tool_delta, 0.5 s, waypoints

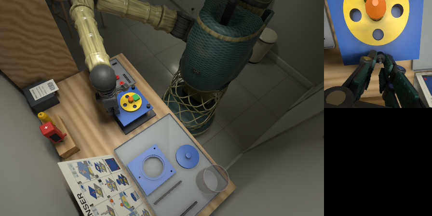R -152 745 379, 0 100 0, 27 0 -96, 17. Camera 879, 8 88 47, 100 -9 0

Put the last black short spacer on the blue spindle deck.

R500500500500500500515
